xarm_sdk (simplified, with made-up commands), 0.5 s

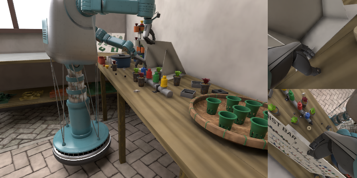R 526 -260 1003, 66 -10 -74, -74 11 -67, 0, tips 16 39 124, 23 51 125, 8 51 125. L 485 -164 775, 0 0 -100, -98 18 0, 49, tips 15 -14 125, 23 -79 125, 7 -78 126. Base. Camera -320 -1167 1078, 56 76 -34, 81 -59 1
right.set_servo_cartesian([525.8, -260.3, 1003.0, -138.1, 0.1, -98.5])
right.set_gripper_position(0)
right.move_thumb(16.1, 38.9, 123.8)
right.move_index(22.6, 50.7, 125.1)
right.move_middle(7.5, 50.9, 124.8)
left.set_servo_cartesian([484.9, -163.7, 775.4, -179.7, 0.1, -100.3])
left.set_gripper_position(437)
left.move_thumb(15.2, -14.4, 124.7)
left.move_index(23.4, -79.0, 125.5)
left.move_middle(6.5, -78.5, 125.8)
base.move(0.0, 0.0, 0.0)

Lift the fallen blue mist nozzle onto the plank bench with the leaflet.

right.set_servo_cartesian([524.5, -260.1, 1001.8, -138.3, 0.0, -98.5])
right.move_thumb(19.4, 70.4, 107.0)
right.move_index(18.1, 32.4, 115.7)
right.move_middle(5.0, 37.5, 116.5)
left.set_servo_cartesian([485.0, -164.0, 774.9, -179.8, 0.0, -100.3])
left.set_gripper_position(443)
left.move_thumb(15.5, -13.7, 124.9)
left.move_index(24.4, -79.0, 125.5)
left.move_middle(6.4, -80.5, 125.6)
base.move(-0.1, 0.0, 0.0)
